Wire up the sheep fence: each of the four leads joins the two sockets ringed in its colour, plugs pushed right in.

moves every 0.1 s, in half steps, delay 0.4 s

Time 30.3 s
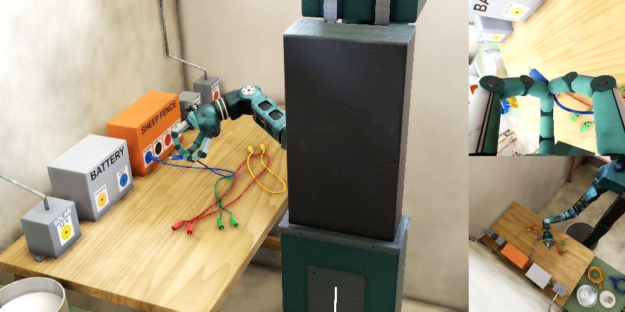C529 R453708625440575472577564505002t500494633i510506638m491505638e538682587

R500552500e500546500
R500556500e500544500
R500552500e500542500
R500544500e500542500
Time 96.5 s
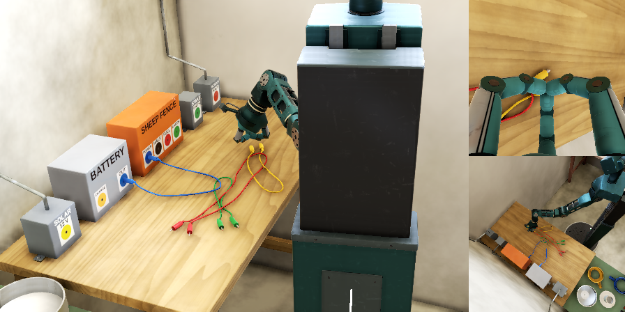C529 R498731693489583554576472558000t500492639i506503637m492505638e539689611

R499506504t500504497i496498497 B539502550
R496510507 B548503560
B551503561
Rt500503497 B546502555
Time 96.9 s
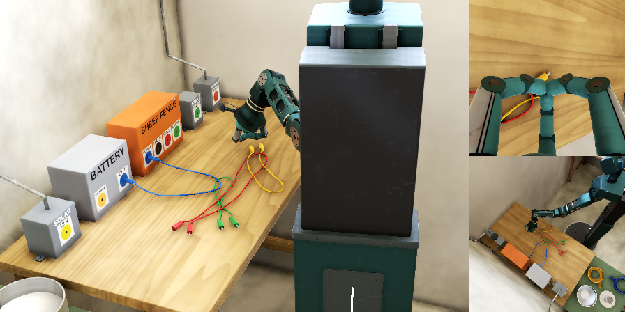C529 R495730694487583554575472560000t500492638i506503637m492504638e539689612

B536501543
B521501527
R503496494i497498497
R506496497t500503497
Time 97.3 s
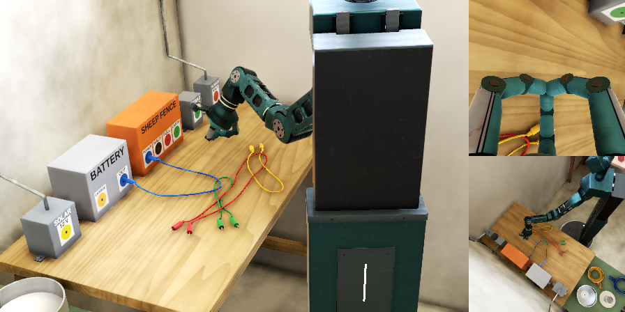C529 R470731702479584551564473572000t500492638i506503637m493504637e528689626

hold
Ri497498498m503498497
hold
hold
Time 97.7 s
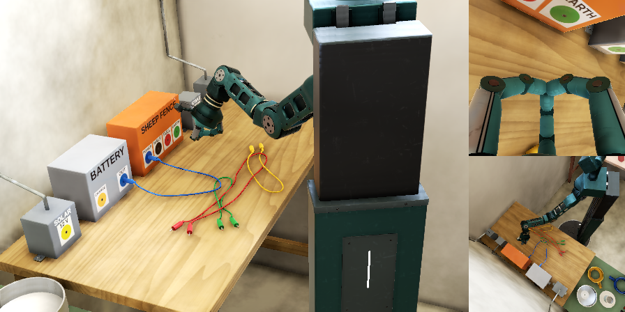C529 R461731703475583549559472576000t500492638i506503636m493504637e522689634

hold
Rt500502498
hold
hold
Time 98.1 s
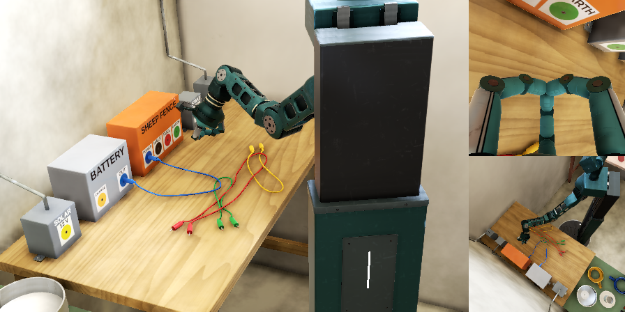C529 R461731703475583549559473576000t500492637i506503636m493504637e522689634

R511504500494508500500i498499498
R525504497487516499500t500498498i502501499m499501498
R538502495482522499500t500489500i510506500m492505499
R545502494479526499500t500484500i516509501m486508500
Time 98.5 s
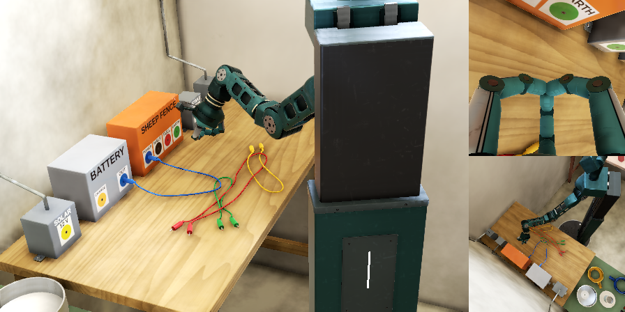C529 R461730703475583549559472576000t500491637i506503636m493504637e522689634

R548504494479528499500t500486501i514508501
R551506494477530497500t500493500
R551506494477530497500
R549504495477530497500i501500500
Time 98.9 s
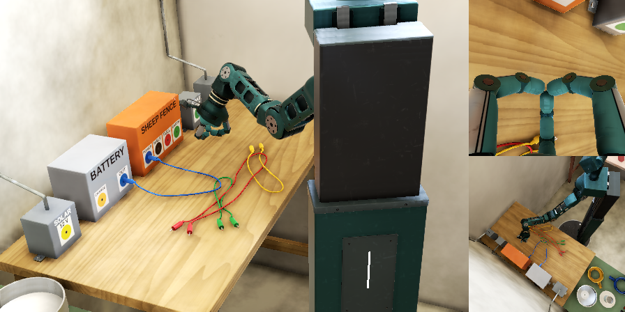C529 R467731702481588544568479571010t500485637i511506636m489507635e524690634

R548504494476528499500
R549502495476528499500t500501500
R551504494477530497500m501500500
R551504494479530499500t500501500i499499500
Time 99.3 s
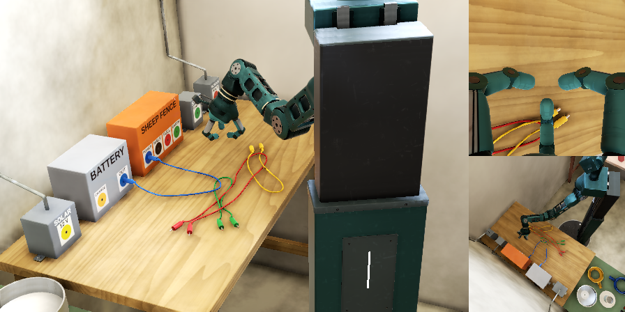C529 R478732700491594532581489557034t500475637i522513636m479512636e528691635

R549504492479530499500
R549504492477528497500
R542504494480524497500
R532504495484518499500
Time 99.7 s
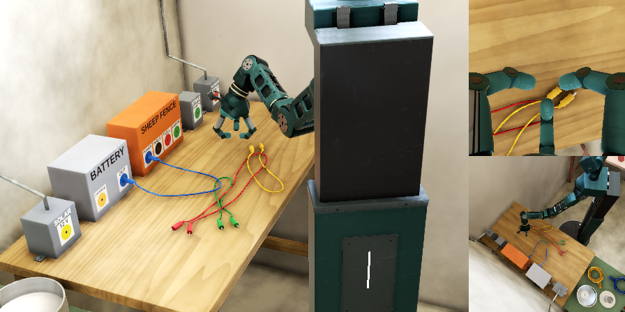C529 R489732698497599516592496540033t500475637i522513636m479512636e532691637

R518502498493510499500
R506502500499504499500
R500502500
R500502500500500500500
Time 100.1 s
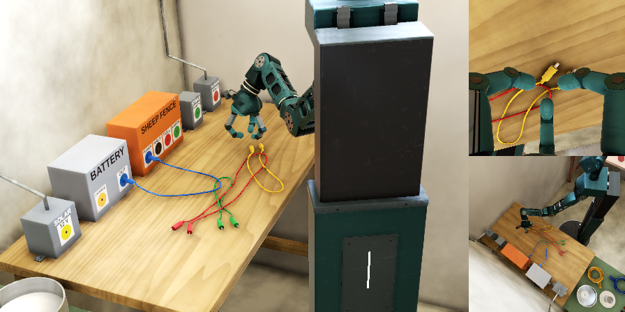C529 R498732697500600502598500522032t500476637i521512636m479512636e537692639

R500506500500502500500
R504526501500510500500
R506548500500516500500
R506556500500512500500
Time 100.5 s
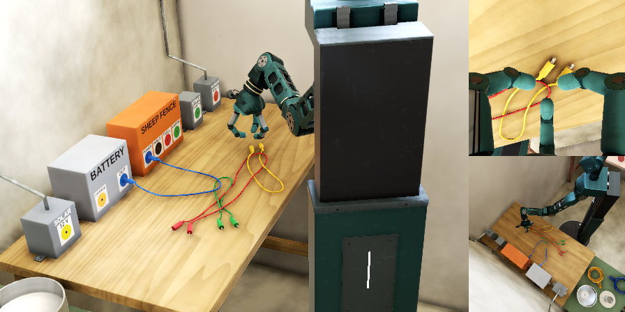C529 R500732696500600500598500519032t500476637i521512636m479512636e538692639

R500552500
R500540500
R500528500
R500514500
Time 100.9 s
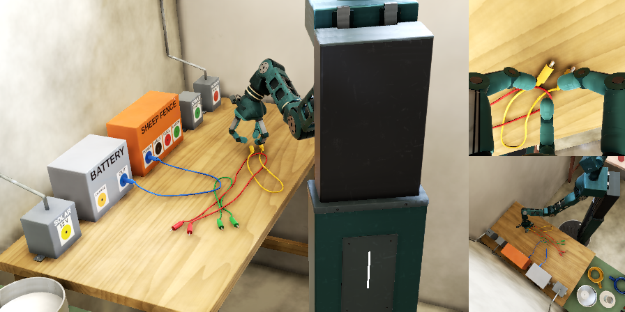C529 R501740696500600500599500511032t500476637i521512636m479512636e539694637

R500506500
hold
Rt500505499i496498500m504498500
hold
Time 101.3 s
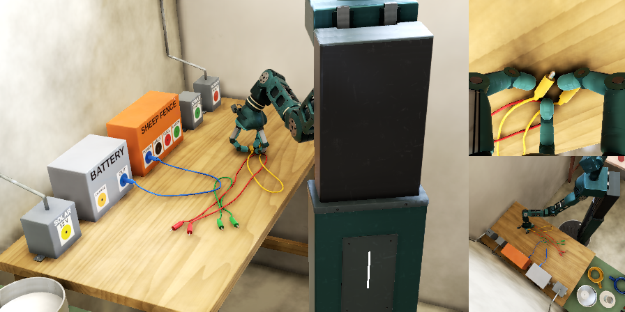C529 R501746696500600500599500511032t500476637i521512636m479512636e539695636

Rt500504500i496498500
Rt500503500i496498500m504498500
Rt500503500i496498500m504498500
Rt500503500i496498500m504498500
Rt500501500i496497500m504498500
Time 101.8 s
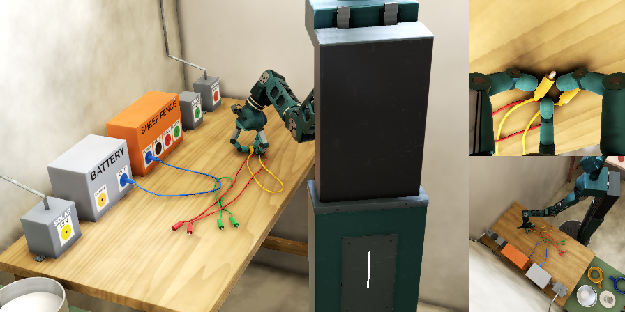C529 R501746696500600500599500511025t500480636i518510636m481511636e539695636

Rt500498500i500500499m504497500
Rt500500499i499499499m501500499
Rt500503498i496498497m503498497
Rt500506497i494496496m505497496
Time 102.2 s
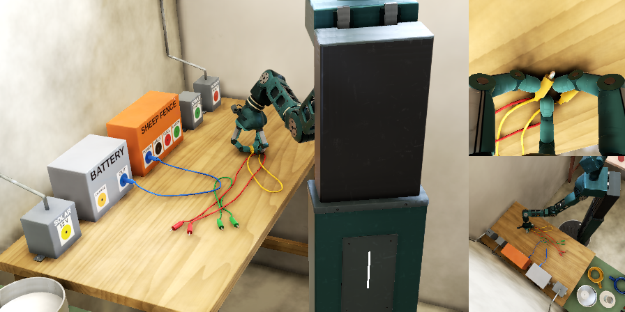C529 R501746696500600500599500511018t500483637i514508637m484509637e539695636

Rt500504498i495497497m504497497
hold
hold
Rm504498498
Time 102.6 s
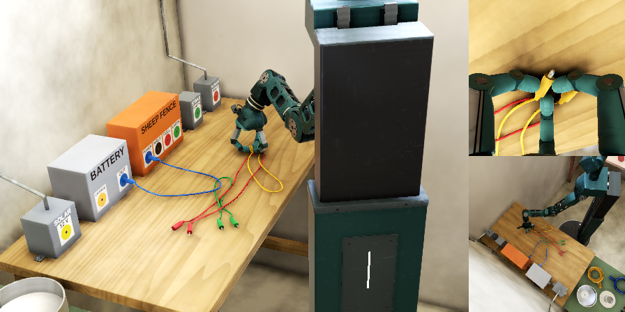C529 R501746696500600500599500511016t500482636i513507636m486508636e539695636

R499502501
R494496500
R484488496500494500500
R463484486500482500500
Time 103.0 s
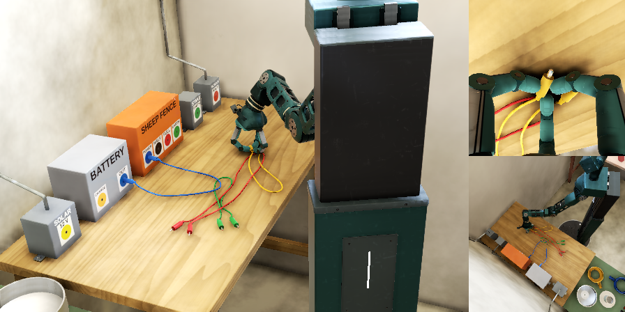C529 R501746696500600500599500511015t500483636i512507635m486508635e539695636

R445486479500474500500
R435494475499470501500
R433500477499468501500
R435508478500468500500
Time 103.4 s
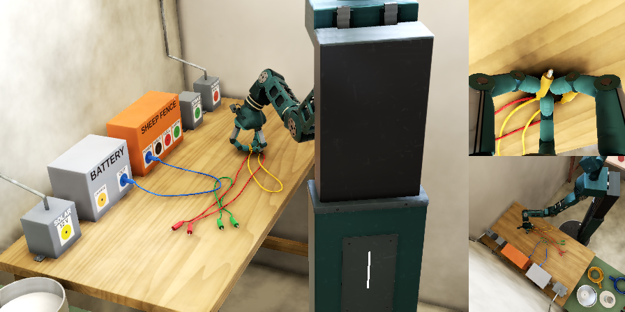C529 R499745696500600500599500512014t500482636i512507635m486508636e538695636

R439512480501472501500
R459516485500482500500
R479518490500490500500t500503499i498499499m503499499
Rt500501500i499500500m501500500
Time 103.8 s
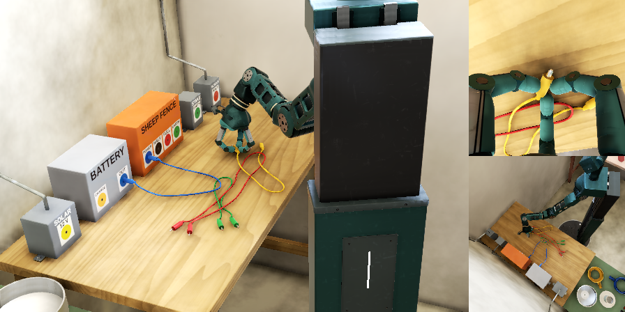C529 R487743691500600499595500532014t500482636i512507635m487508636e531691638

Rt500499500i501500500m499500500
Rt500498500i501501500m499501500
R500502500t500498499i502501499m498501499
Rt500498500i503502500m497502500
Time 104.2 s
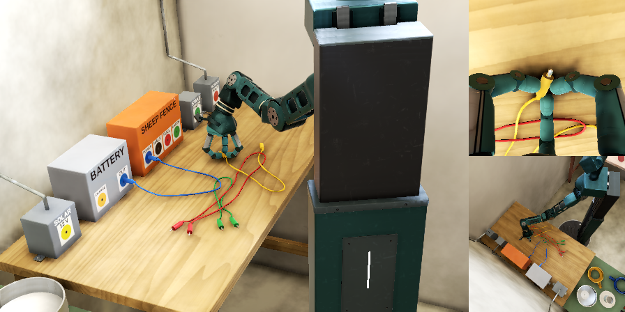C529 R477745688501600500589500546014t500482636i512507635m487508636e525686639

Rt500495500i507504500m495503500
Rt500497500i507504501m495503501
Rt500498500
hold
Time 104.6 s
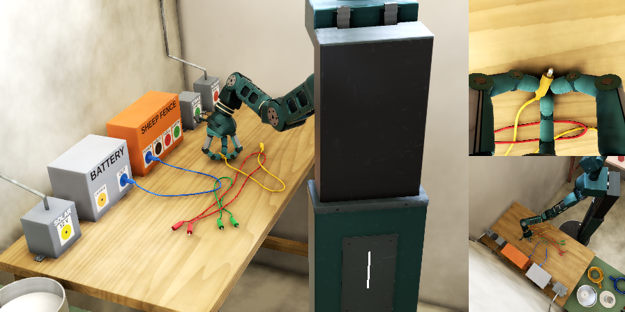C529 R477746688500600500589500546017t500480636i513507635m485508636e525686639

hold
hold
hold
hold
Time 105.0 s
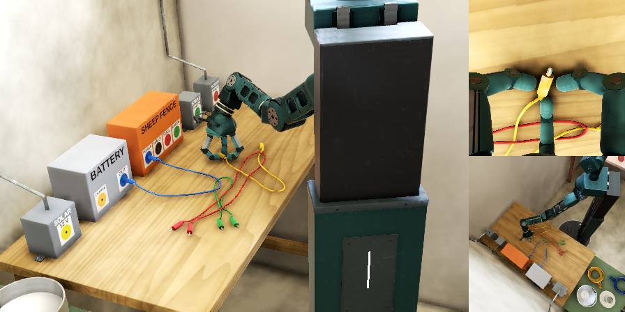C529 R477746688500600500589500546030t500476636i520512636m480512636e525686639

R500492500t500501500
R500476500501498501500t500503499i497498499m503498499
R500454497509490503500t500502500i498499500m502499500
R504440490516484504500i498499499m502499499
R507452484523478505500t500503499i496498498m504498498
R508478483526476505500t500500501i500500501m500500501
R508496483528474505500
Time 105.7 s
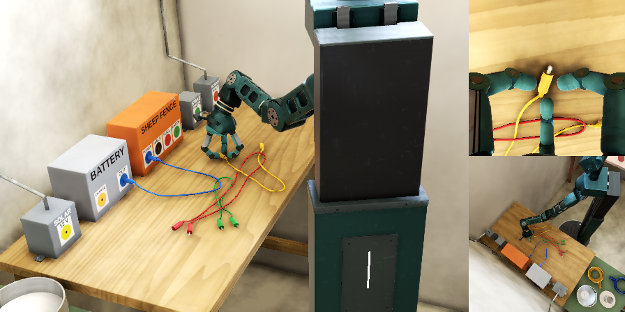C529 R477743688500600501588500547029t500478636i520511636m480511636e525687638

R507502482528474505500t500499501
R508502480528474505500
R508500480528474508500
R508498480528474508500
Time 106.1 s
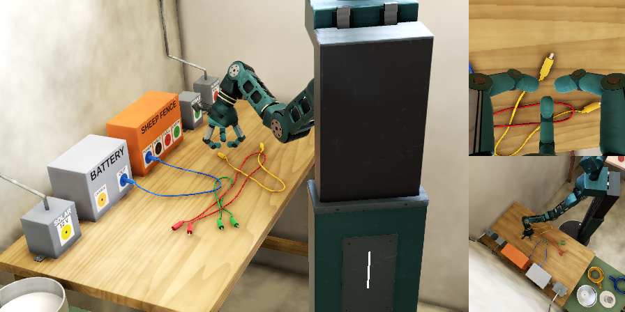C529 R478733685494598518579494560023t500480636i517510636m483510636e529696630

R510498481528476505500
R507498484524480504500
R506500489518484504500
R503502494511490503500
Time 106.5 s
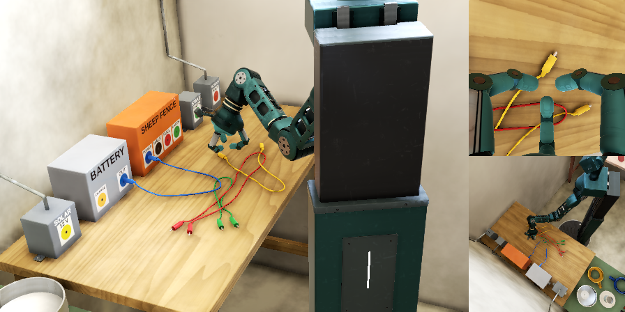C529 R479733682485593534569485571025t500479637i518510637m482510637e532702623

hold
hold
R500514508497486500500
R500524517497472500500t500501500m501500500
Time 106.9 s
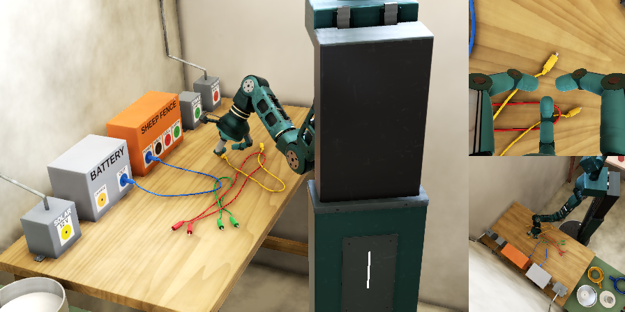C529 R481732679475585547558474577025t500479637i518510637m482510637e536708615

R499528521500466500500t500503499i497498498m503498498
R497528523500470500500t500503500i498499500m502499500
R490538521500480500500t500501499i498499499m502499499
R483542523t500502498i496498498m504498498
